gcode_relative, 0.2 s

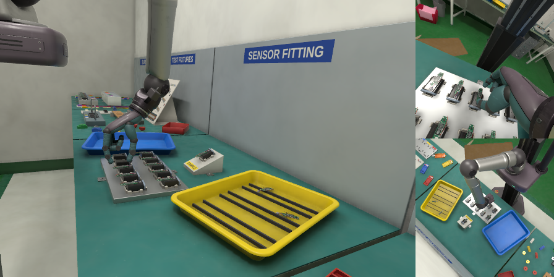R 277 -55 857, 1 -21 -98, -99 10 -3, 20, tips 15 22 124, 15 72 126, 6 43 74, -10 40 66, -21 39 60. Base. Camera 161 -777 1096, 46 86 -23, 89 -46 7

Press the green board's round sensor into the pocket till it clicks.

G91 G1 X0.5 Y0.3 Z-0.2 A0.4 B0.7 C0.0 S20.1
